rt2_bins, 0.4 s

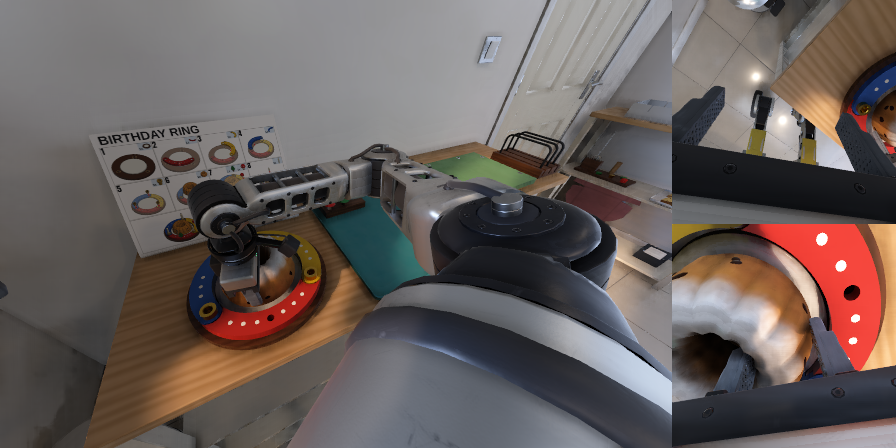R 371 -189 56, 9 -8 -99, -75 65 -12, 50. L 465 91 235, 0 0 -100, 0 -100 0, 110. Base. Head -54 40. Camera 90 -69 437, 45 -62 -64, -81 -58 0

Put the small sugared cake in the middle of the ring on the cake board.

0 128 128 126 128 128 128 103 128 128 128 128 128 128 0 128 128 128 128 128
